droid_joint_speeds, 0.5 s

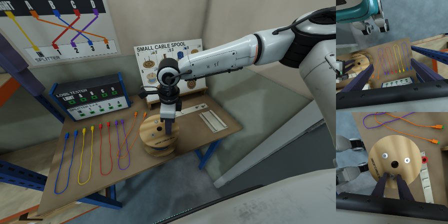R joints 109 28 -113 105 -77 73 1, 429 -106 114, 1 0 -100, 94 -34 1, 34. L joints 153 41 -120 96 -45 102 -133, 380 231 404, 0 0 -100, 0 100 0, 128. Torso joints 368. Base. Camera 148 -22 519, 67 -19 -72, -28 -96 0

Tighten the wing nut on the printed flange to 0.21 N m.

[-0.02, 0.01, 0.02, 0.00, -0.02, 0.01, -0.58, 1.00, 0.00, 0.00, 0.00, 0.00, 0.00, 0.00, 0.00, 0.00, 0.000, 0.000, 0.000, 0.000]
